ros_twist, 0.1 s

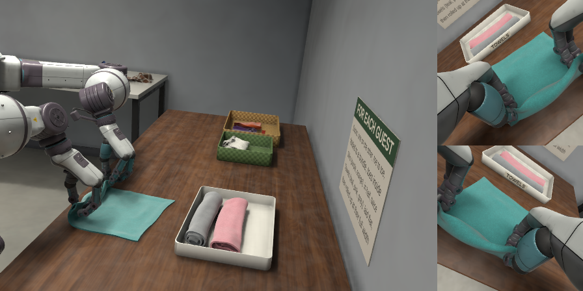R 633 -131 845, -19 4 -98, 98 -1 -19, 2, tips 22 47 152, 30 70 154, 6 69 154. L 652 47 853, -19 -1 -98, -97 17 19, 0, tips 21 -43 154, 30 -63 155, 5 -62 154. Base. Camera 1093 -1069 1402, -10 94 -33, 99 14 9

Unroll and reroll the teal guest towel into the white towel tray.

right_twist: {linear: {x: 0.021, y: -0.004, z: -0.017}, angular: {x: 0.15, y: 0.37, z: -0.06}}
right_gripper: {position: 0.000}
right_thumb: {thumb_x: 0.000, thumb_y: 0.000, thumb_z: 0.000}
right_index: {index_x: 0.000, index_y: 0.000, index_z: 0.000}
right_middle: {middle_x: 0.000, middle_y: 0.000, middle_z: 0.000}
left_twist: {linear: {x: 0.043, y: -0.007, z: -0.028}, angular: {x: -0.01, y: 0.39, z: -0.10}}
left_gripper: {position: 0.000}
left_thumb: {thumb_x: 0.000, thumb_y: 0.000, thumb_z: 0.000}
left_index: {index_x: 0.000, index_y: 0.000, index_z: 0.000}
left_middle: {middle_x: 0.000, middle_y: 0.000, middle_z: 0.000}
cmd_vel: {linear: {x: 0.000, y: 0.000}, angular: {z: 0.00}}
